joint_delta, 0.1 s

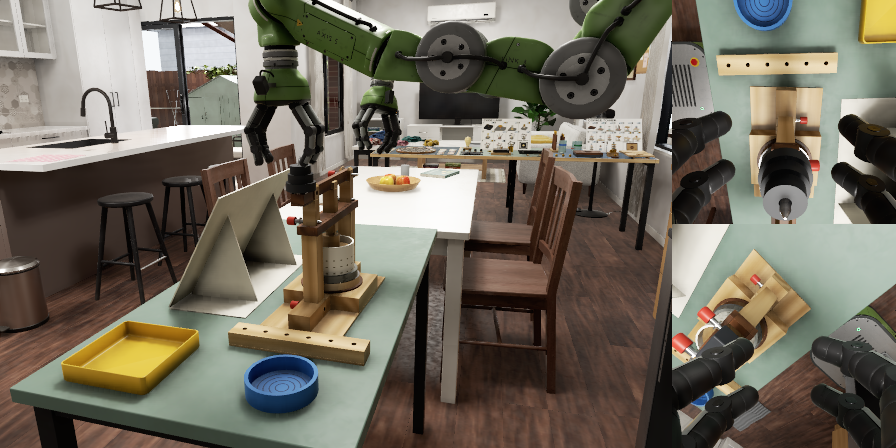R joints 20 12 77 22 137 149 -119, 568 -299 332, 4 30 -95, -71 -66 -24, 37, tips 18 -27 147, 18 26 147, -18 26 147, -18 -26 147. L joints -6 28 61 26 113 156 -64, 620 142 362, -1 0 -100, 100 -4 -1, 69, tips 18 43 147, 18 -42 147, -18 -42 147, -18 42 147. Torso joints 847. Base. Camera 259 948 479, 31 -91 -26, -95 -31 -2

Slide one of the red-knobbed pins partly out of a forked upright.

R439601413471542440419501t500500500i500501500m500501500r500499500 L499494503503515485514501t500500499i500500500m500500500r500500500 B500500500
